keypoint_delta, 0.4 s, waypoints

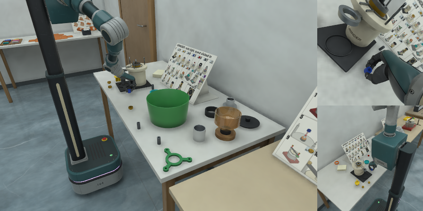R -214 561 1255, 0 100 -2, 81 1 59, 14, tips 15 32 124, 24 60 125, 7 61 125, -10 40 61, -21 40 56. Base. Camera 1333, -2 48 88, 100 4 0

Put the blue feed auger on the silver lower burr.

R500413502510499508488499491t503519494i498490497m499493497r500500497l500501497 B500500500
